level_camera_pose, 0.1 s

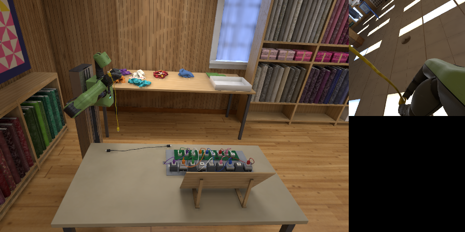R -351 392 1200, -11 -42 -90, 93 -37 6, 3, tips 15 33 124, 16 57 125, 7 45 63, -10 42 56. Base. Camera 1801, 3 47 88, 100 -6 0
R412598550489458410593463506003t500500500i500500500m500500500r500500500 B500500500

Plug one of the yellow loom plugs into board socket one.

R412598550489458410593463506000t501512497i502489496r500500501
